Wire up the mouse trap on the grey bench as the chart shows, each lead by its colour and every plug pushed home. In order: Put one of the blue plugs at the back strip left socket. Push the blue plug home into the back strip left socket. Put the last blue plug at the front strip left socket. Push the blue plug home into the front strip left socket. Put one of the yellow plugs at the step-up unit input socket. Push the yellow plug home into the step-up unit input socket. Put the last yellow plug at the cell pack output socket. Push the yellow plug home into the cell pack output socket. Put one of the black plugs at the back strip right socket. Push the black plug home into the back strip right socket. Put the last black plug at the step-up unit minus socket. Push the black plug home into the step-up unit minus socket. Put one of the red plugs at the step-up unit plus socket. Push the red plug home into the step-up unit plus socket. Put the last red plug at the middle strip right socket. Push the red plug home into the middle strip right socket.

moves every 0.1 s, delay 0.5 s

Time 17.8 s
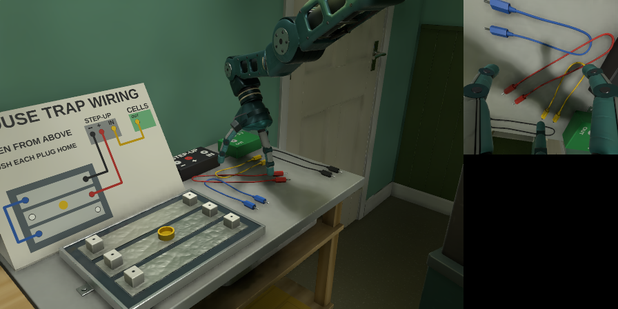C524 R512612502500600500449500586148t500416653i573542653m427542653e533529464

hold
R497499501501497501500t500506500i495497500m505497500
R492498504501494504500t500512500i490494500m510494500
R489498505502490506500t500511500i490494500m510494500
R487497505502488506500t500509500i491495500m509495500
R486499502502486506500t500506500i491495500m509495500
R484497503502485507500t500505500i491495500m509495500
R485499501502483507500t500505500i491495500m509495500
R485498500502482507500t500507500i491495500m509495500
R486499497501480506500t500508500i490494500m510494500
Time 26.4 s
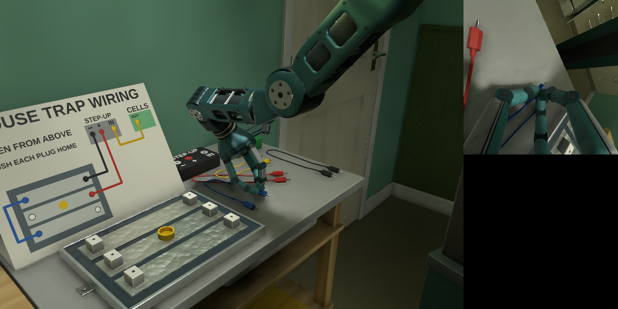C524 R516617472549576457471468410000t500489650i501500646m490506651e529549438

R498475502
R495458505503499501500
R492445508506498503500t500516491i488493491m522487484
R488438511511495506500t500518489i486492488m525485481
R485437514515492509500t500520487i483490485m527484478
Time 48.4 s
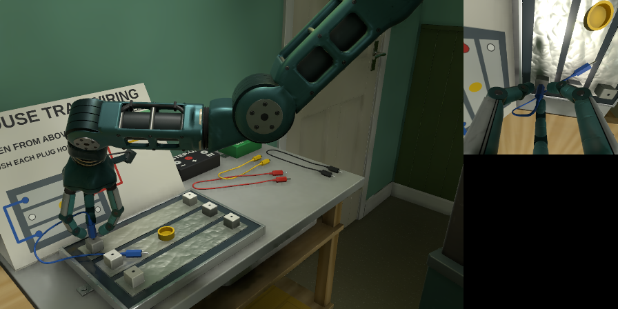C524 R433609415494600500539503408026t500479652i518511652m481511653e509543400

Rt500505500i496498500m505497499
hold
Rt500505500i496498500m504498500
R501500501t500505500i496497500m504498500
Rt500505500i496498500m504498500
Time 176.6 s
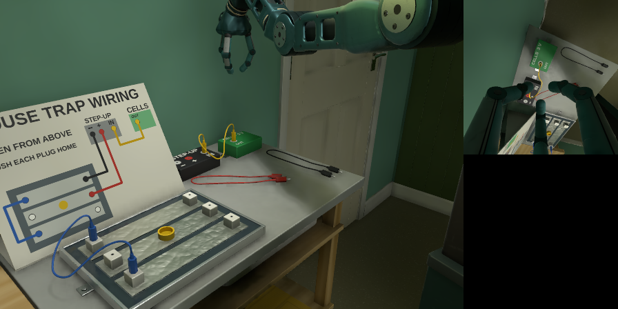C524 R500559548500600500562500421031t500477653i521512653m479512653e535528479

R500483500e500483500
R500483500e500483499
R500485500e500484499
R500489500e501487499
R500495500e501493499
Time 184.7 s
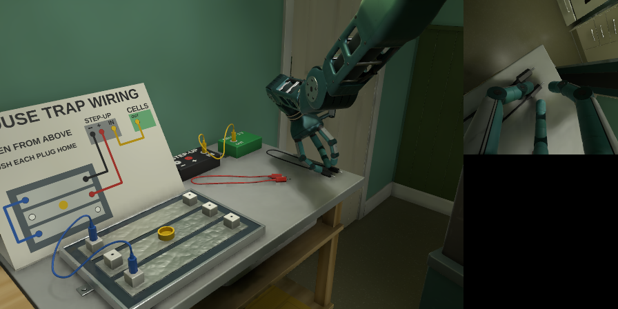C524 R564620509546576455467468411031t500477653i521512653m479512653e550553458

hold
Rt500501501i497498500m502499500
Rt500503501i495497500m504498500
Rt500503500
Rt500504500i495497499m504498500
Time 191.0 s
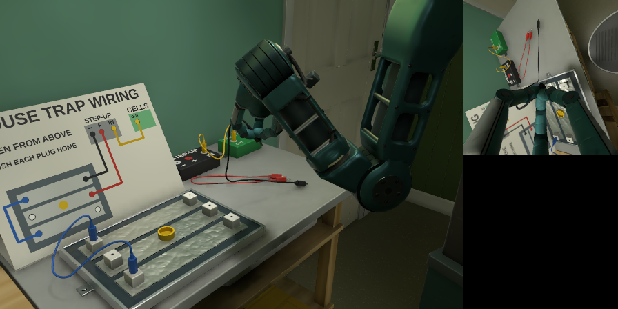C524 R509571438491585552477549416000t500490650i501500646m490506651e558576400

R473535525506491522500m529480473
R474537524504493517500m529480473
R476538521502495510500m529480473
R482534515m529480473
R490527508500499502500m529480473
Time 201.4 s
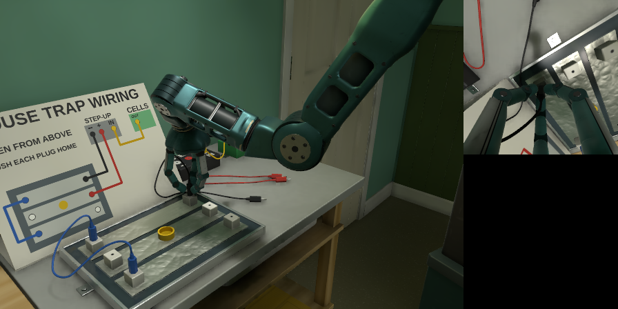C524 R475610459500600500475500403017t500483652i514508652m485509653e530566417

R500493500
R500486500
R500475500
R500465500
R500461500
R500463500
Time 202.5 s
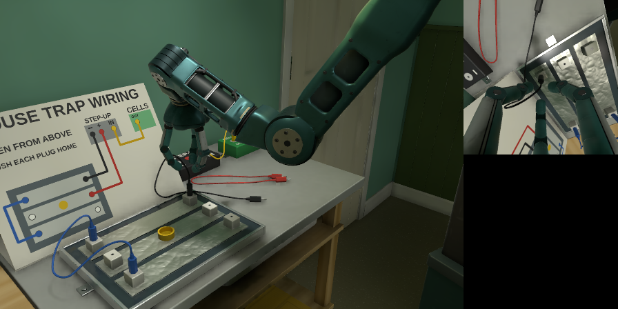C524 R475594459500600500475500403030t500477652i520511653m480512652e527564419

R512485504502504504500
R514488504504510511500
R513496503506516517500
R511499502507520520500
R510500501506522520500
R508501501505522520500
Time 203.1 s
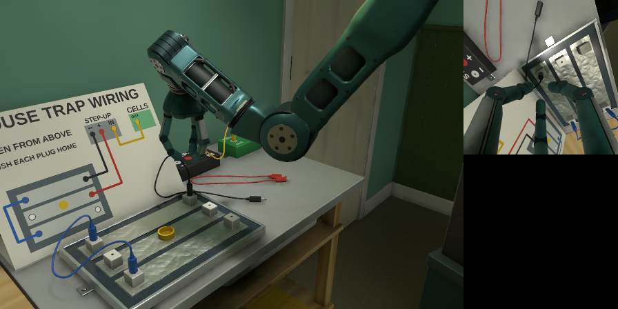C524 R476589459500600500474500403030t500477652i520511653m480512652e525562420

R508501501504522520500
R508501501504523520500
R508502501503523519500
R508502501503523519500
R507502501503523519500
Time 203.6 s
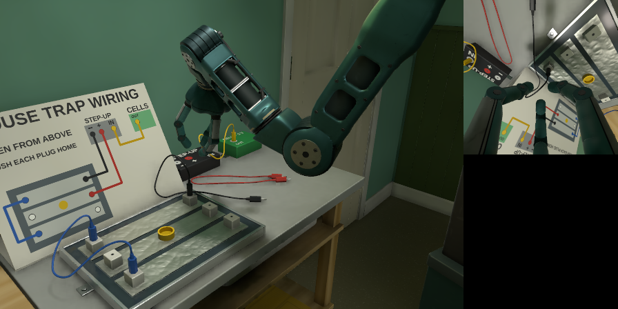C524 R481586461473595513449497414030t500477652i520511653m480512652e536569416

R507502501503523519500
R506502501503524518500
R507502501503524518500
R507502501503523519500
R507502501504523519500
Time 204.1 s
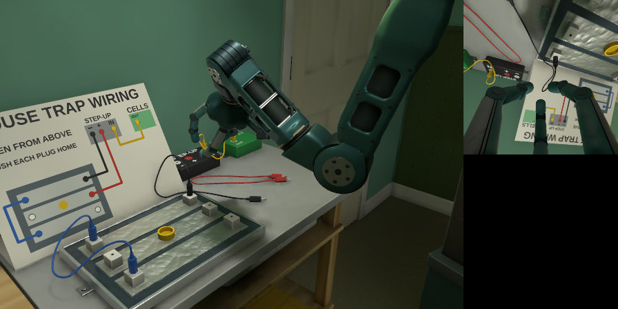C524 R484586463451580535423478441030t500477652i520511653m480512652e549574410

R506502501504523519500
R505502501505523519500
R506502501505523520500
R506502501504523520500
R506503502504522519500
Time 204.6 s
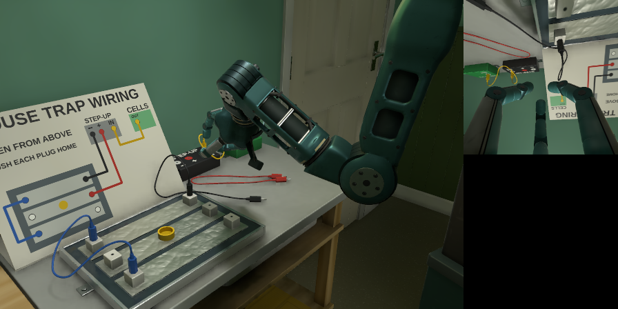C524 R488587464447560560416452474030t500477652i520511653m480512652e558575405

R505502502504522519500
R505502502504523520500
R505502502504523520500
R505502502504523520500
R505502502504523520500
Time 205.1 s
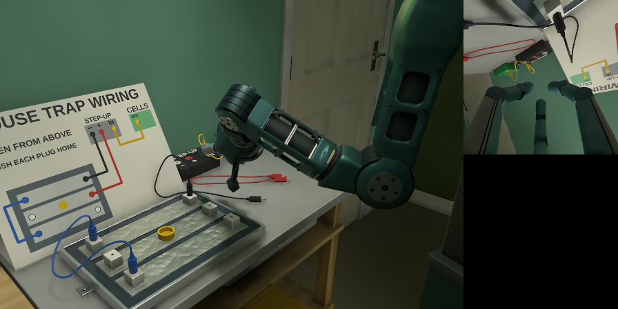C524 R491587465460538584433426501030t500477652i520511653m480512652e562576403

R505502502504523519500
R505501502504522519500
R505501502504522520500
R505501503503523520500
R506501503503523520500
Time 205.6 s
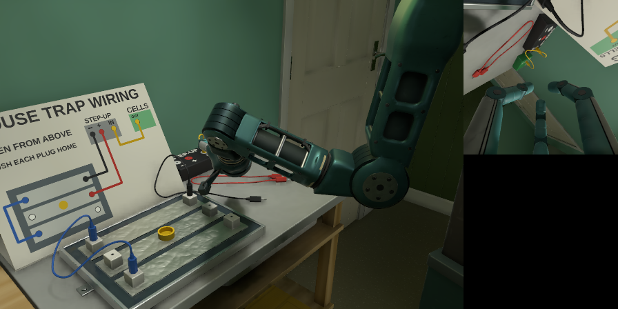C524 R495588467487522597467407517030t500477652i520511653m480512652e559576403

R505501503503523520500
R505501503503522520500
R506501503503522519500
R506501503504523519500
R505500504504523520500
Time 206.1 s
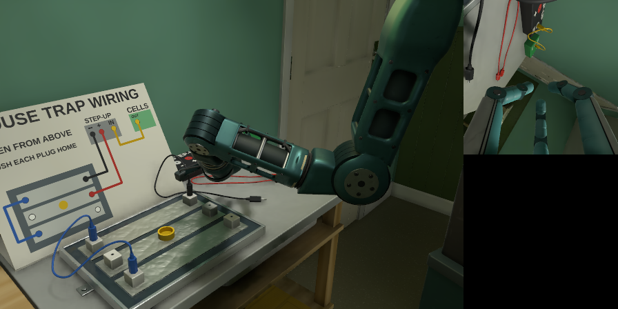C524 R498588468521517596508402516030t500477652i520511653m480512652e552574405

R505500504503523520500
R506500503503522520500
R507500503503522519500
R507500504503523519500
R506500504503523520500
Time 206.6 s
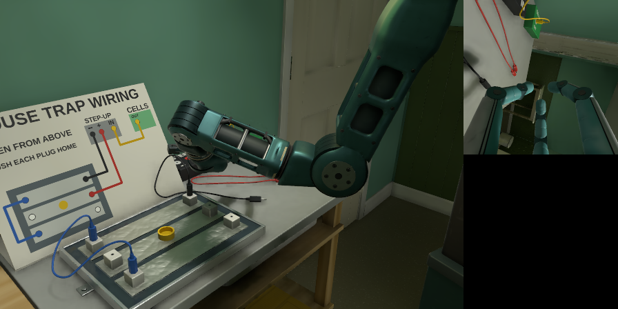C524 R502589469550525583545411500030t500477652i520511653m480512652e544572407

R506500504503522520500
R507500504503522519500
R507500503503522518500
R506499503503520516500
R505499503502516513500
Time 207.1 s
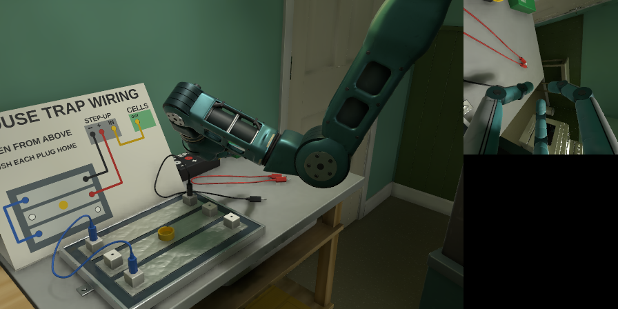C524 R505590470568543559568432472030t500477652i520511653m480512652e539570412

R505500502501511510500
R503501501501506505500
hold
R500500500500500500500
hold
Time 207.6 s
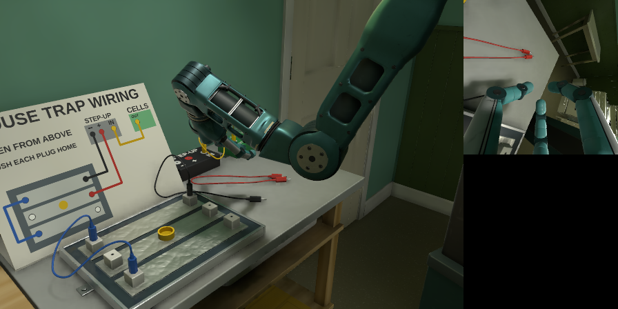C524 R509590472568565534569458442030t500477652i520511653m480512652e538569416

hold
hold
R500504500e500504500
R500511500e500512500
R500519500e500519500
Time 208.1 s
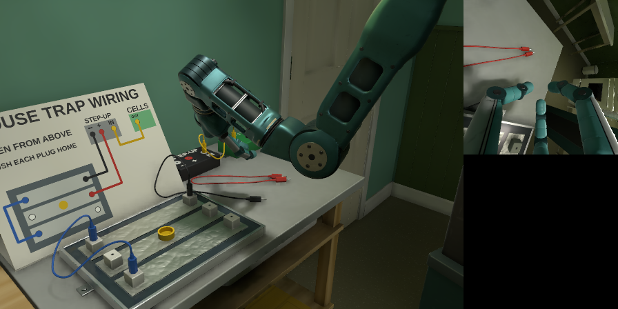C524 R510591472565571528566465434030t500477652i520511653m480512652e538569417

R500525500e501523499
R500528500e502523499
R500525500e501522499
R500521500e500521500
R500520500e500521500
R500520500e500521500
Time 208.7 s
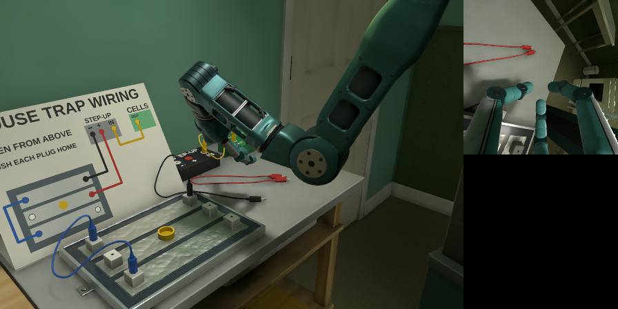C524 R510595472565571528566465434030t500477652i520511653m480512652e538574417

R500521500e500521500
R500519500e500521500
R500514500e498520501
hold
hold
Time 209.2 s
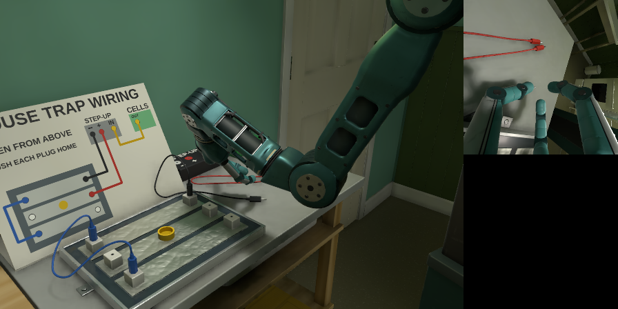C524 R510608472565571528566464434030t500477652i520511653m480512652e539585417

hold
hold
hold
R510507499500502500500
R517513499500504500500
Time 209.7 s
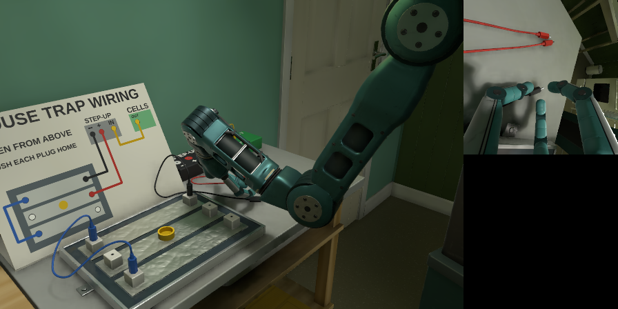C524 R510616472565571528566464434030t500477652i520511653m480512652e538595417

R515516499
R506514500
R501511500
R499507500
R501503502
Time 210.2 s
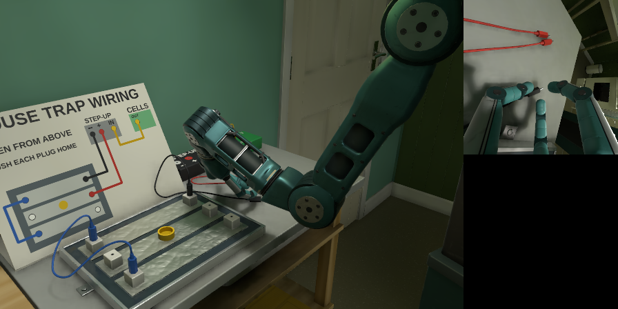C524 R512617472566571526565464433030t500477652i520511653m480512652e539595417

R502502505500499500500
R503501507500498500500t500498501
R503501507500497500500
R502501507500497500500
R502501506500497500500t500497502
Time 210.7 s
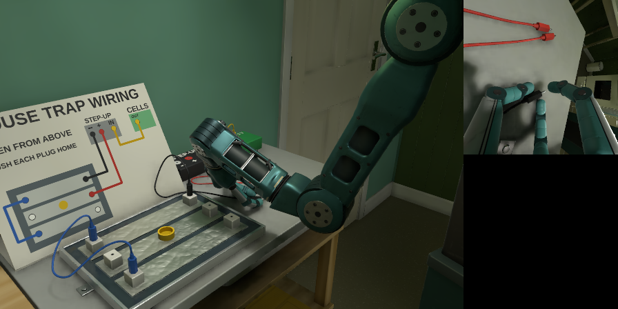C524 R515623472566570526564465432029t500478652i520511653m480512652e543596415

Rt500496502
R500501501
R496501496
R492501492t500495502
R491500491
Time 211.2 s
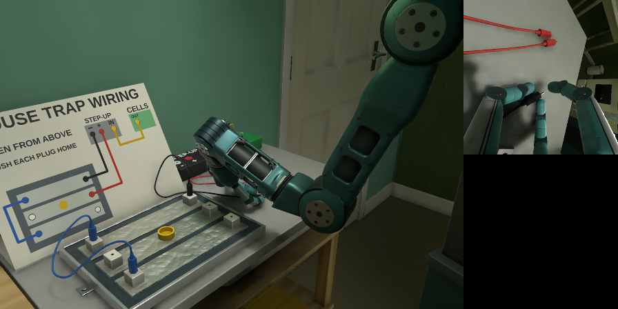C524 R516623475565571528567465434028t500479652i520511653m480511652e544596416

R492500494t500495501
R495501497
Rt500496501
R499501500
hold
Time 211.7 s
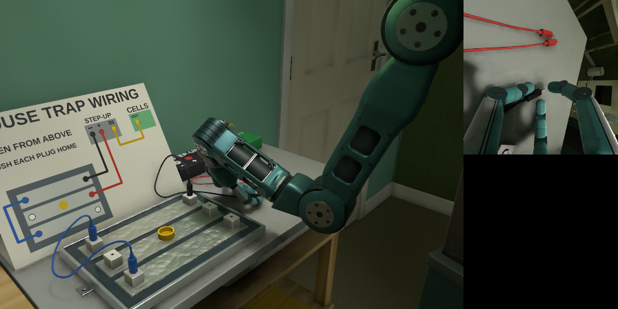C524 R514622474565571529567465435029t500478652i520511653m480512652e544596415

hold
hold
hold
R502502504
R504503508
R506503510
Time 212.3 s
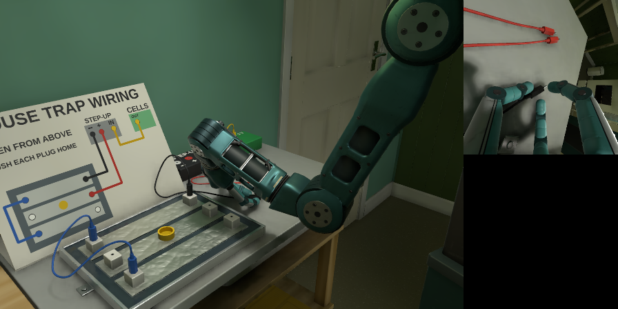C524 R512622472565571529567465435030t500477653i520511653m480512652e543596415

R507502509
R505502509
R503502509
R501502509t500494502
R500502507
R500502505
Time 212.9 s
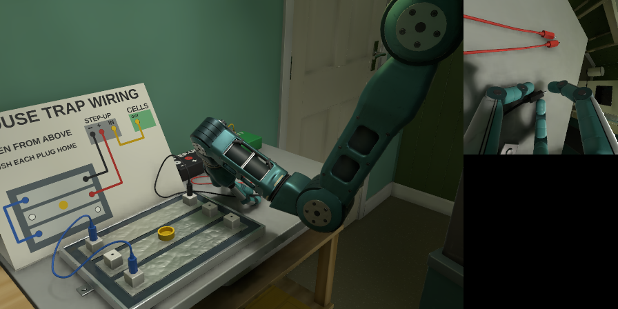C524 R514623475564571529568465435029t500478652i520511653m480512652e543596416

R500502502
R497502497t500493502
R493502492
R491501492
R491501494499500500500t500494502
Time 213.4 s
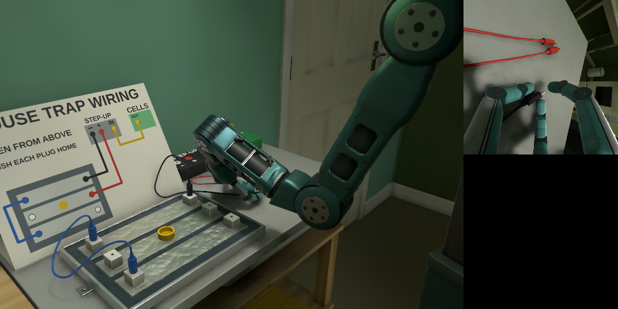C524 R514623479565571529567465435029t500478652i520511653m480512652e543596418

hold
hold
Rt500496502
hold
hold
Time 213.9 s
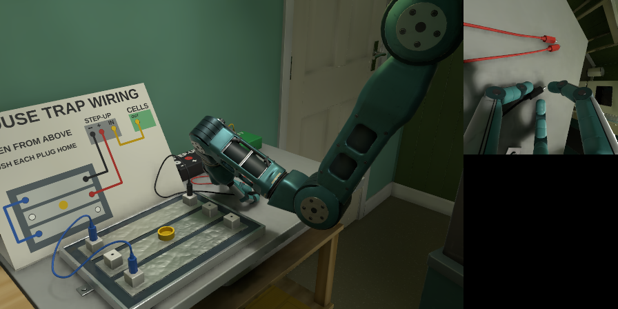C524 R512622477565570529567465435030t500476652i520511653m480512652e542595417

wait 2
R499492499t500496501
R499483500499501500500
R497475503500505500500t500501500
R495474505500511500500t500504499
R494474506500514500500
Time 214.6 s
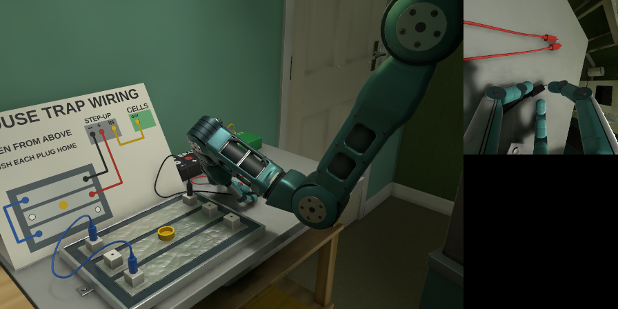C524 R511622476565571529567465435030t500476653i520511653m480512652e541595417

R494475506499514500500
R494475506500514500500t500501499
R494476506500513500500
R496484503500508500500
R499494501
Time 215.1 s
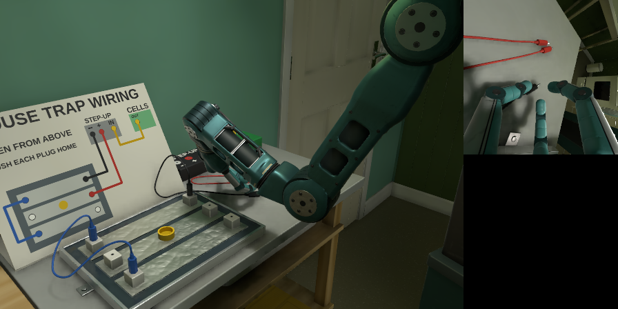C524 R510614477566571524562465430031t500474654i520511653m480512652e536593421

hold
hold
hold
hold
R500505500e500505500
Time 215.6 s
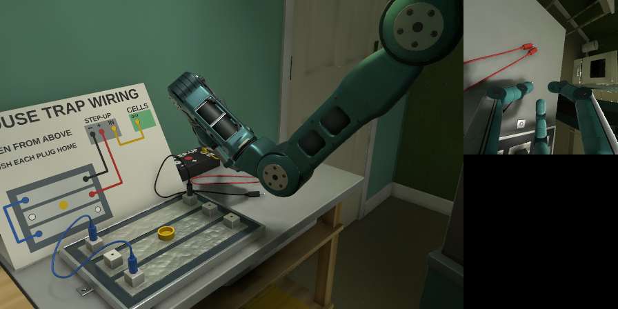C524 R507602479570571508546465418030t500477652i520511653m480512652e525585429

R500513500e500513500
R500522500e500520500
R500525500e500522500
R500525500e501522500
R500520500e500521500
R500513500e498517501
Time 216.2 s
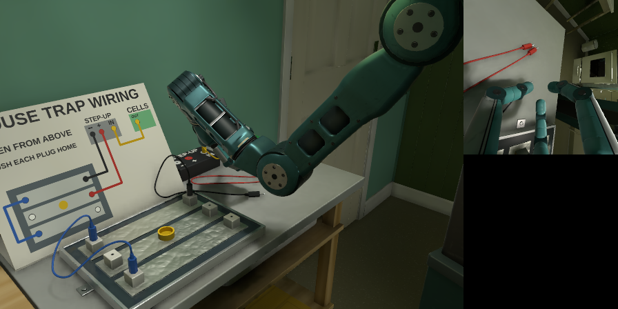C524 R507602479570571508546465418030t500477652i520511653m480512652e525585429

hold
hold
hold
hold
hold
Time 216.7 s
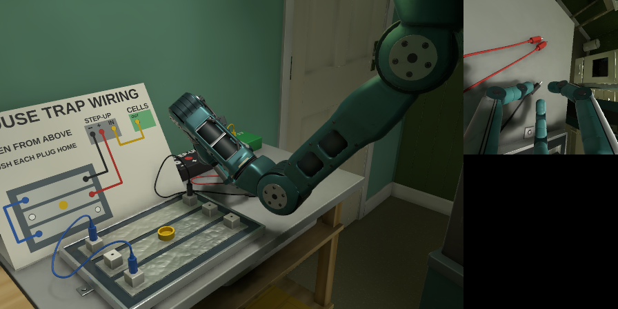C524 R508614479570571508546465418030t500477652i520511653m480512652e526596428

R509508496500501499500
R516514493
R513517495
R505515498500501500500
R500512500
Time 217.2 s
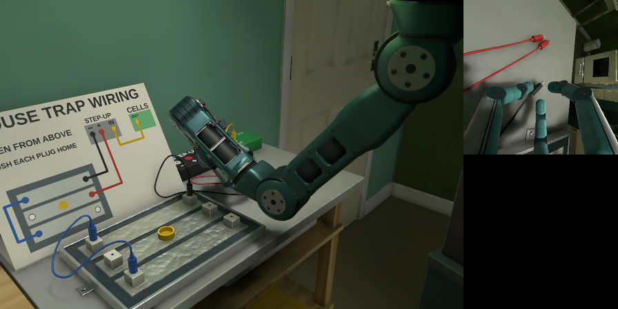C524 R507615479570571508546465418030t500477652i520511653m480512652e525598429

R499508500
R499505500
hold
Rt500497502
hold
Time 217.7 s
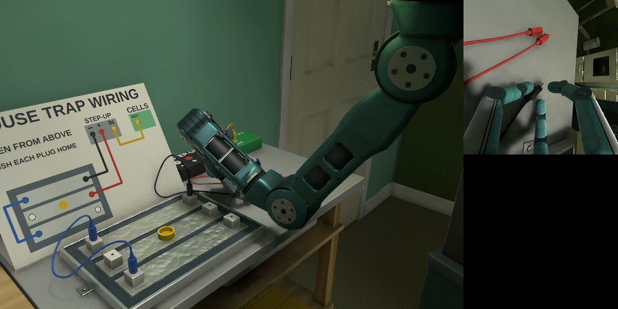C524 R512622477571570507544464417030t500477652i520511653m480512652e530602426

Rt500499502i497498500m501499501
Rt500503501i495497500m503498501
Rt500503501
Rt500504501i495497500m504498500
Rt500503501i495497500m504498500
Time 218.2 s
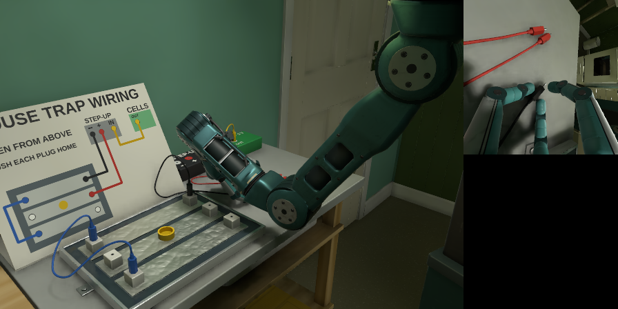C524 R512623478571570508544465417027t500479651i520511653m481511652e530602426

Rt500499500i495497499m501499500
Rt500500499i498499499
Rt500510495i488493492m513492492
Rt500520490i477487483m524486484
Rt500526484i472484476m531482475
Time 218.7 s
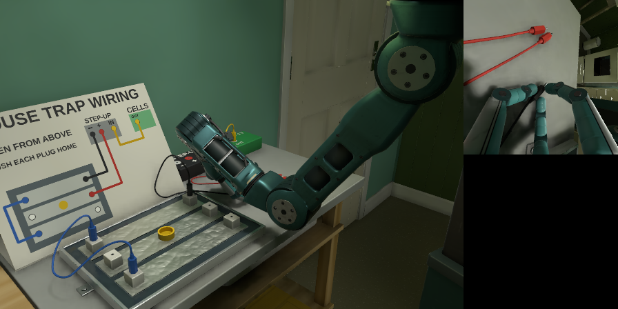C524 R512623478570571508544465417016t500485652i514508653m485509652e530602426

Rt500524485i478487481m529483477
Ri482489485
R500504500t500522486i483490486
hold
Ri483490487m528483477
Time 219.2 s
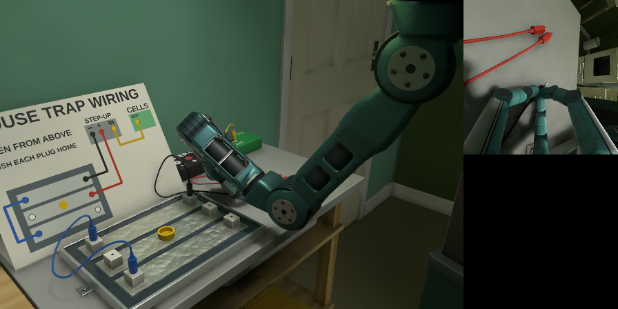C524 R512623477571570507544465417002t500488651i503501646m489506650e530602426

R500505500
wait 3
R500502500m528482477
R500498500m528482477
R500494500i484490487m528482476
R500489500i482489484m527482476
R500486500t500517490i487492489m522485482
R500485499t500515492i489494492m519487485
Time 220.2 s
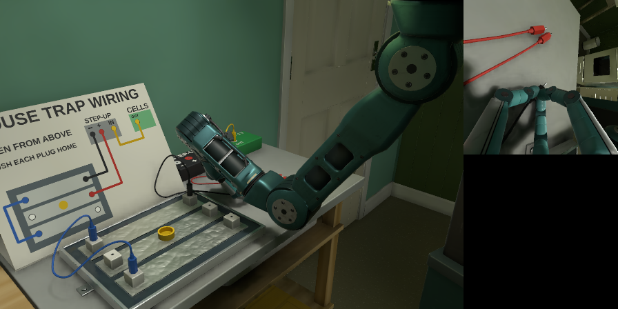C524 R512623477571570507544465417000t500489650i502501646m489506651e530602426

R500490500m519486485
R500496500m520486485
Rm520486485
Rt500516491m520486485
R500498500t500513493i492495494m516488488
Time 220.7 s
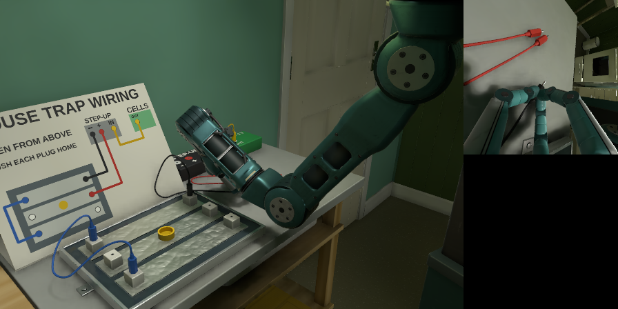C524 R512619477570571507544465417000t500489650i501500646m490506651e529601427

R496488503500498501500t500509496i496498498m512490492
R490479507499496504500m512490492
R482477513496491510500m512490491
R476482518492486517500t500511495i495497497m513490491
R473487521488486521500m513490491
R473491521485488522500t500512494i493496496m515489490
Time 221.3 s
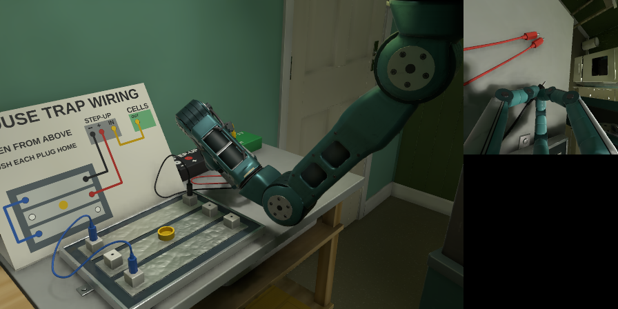C524 R512616477571570507544464417000t500489650i501500646m490506651e528600427

R474493521484491522500t500514492i490494493m518487487
R474494521483493522500t500517490i488493490m520485484
R475494520484494524500t500519489i486492488m523484482
R476494520486496526500t500520487i484491486m525483479
R476495520488497528500t500522486i482489484m527482477
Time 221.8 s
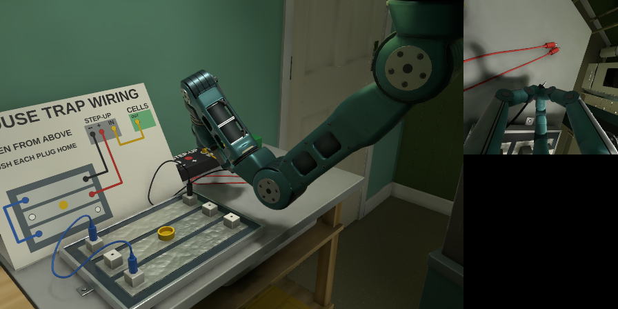C524 R501608484553584509564468430000t500489651i501501647m489506651e524594435

R476496520489497528500m527482476
R477496519489499528500t500523485i481489483m528481475
R477497519489501528500m528481475
R478499518488504528500m528481475
R480501517487507527500m528481475
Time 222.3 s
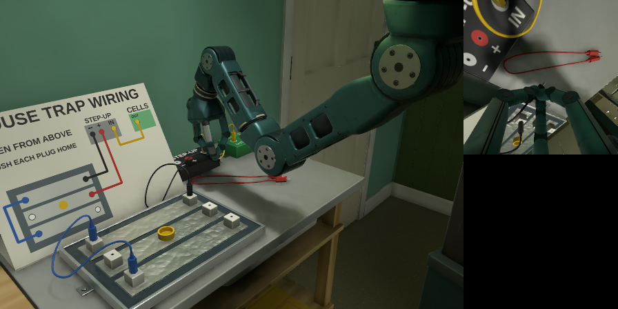C524 R487604494516598488583480448000t500489651i500500646m490506651e526585452

R482504515488508525500m528481475
R483508514489507522500m528481475
R487515510492505516500m528481475
R492518507496504510500m528481475
R496514503498503505500t500521488i483490486m526482478
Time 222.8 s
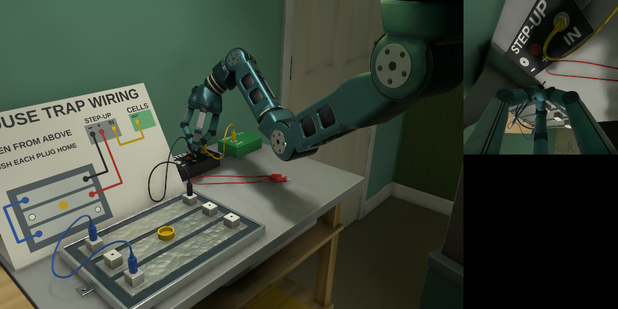C524 R473602503470590468586511450000t500489651i500500646m490506651e535581461

Rt500516491i489494491m521488485
hold
hold
Ri489494491
Rt500511495i495497497m514492491
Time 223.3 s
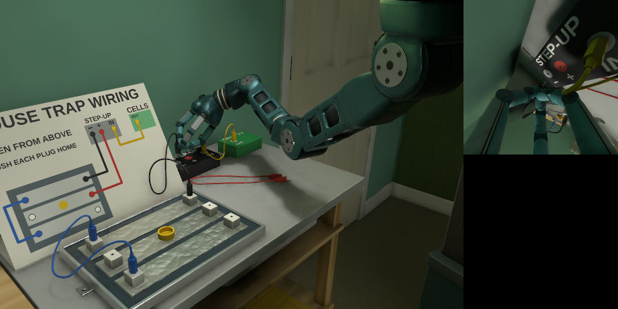C524 R464606508441569458574527439000t500489651i500500646m490506651e540582463

Rt500510495i496498497m513493492
hold
Ri496498497
hold
hold
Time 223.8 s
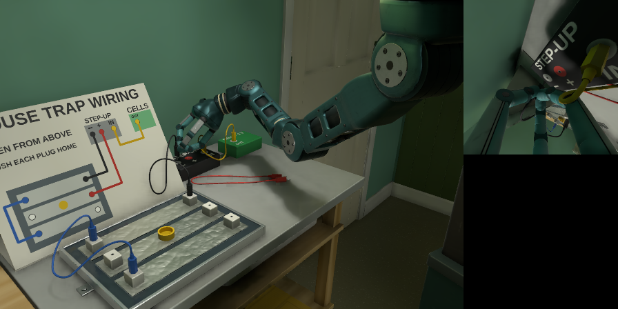C524 R464608508439567459573528438000t500489651i500500646m490506651e540583462

R500502500502500501500
R499504501503499501500
R499505501
R499503501501500501500
R500504500
R501504500
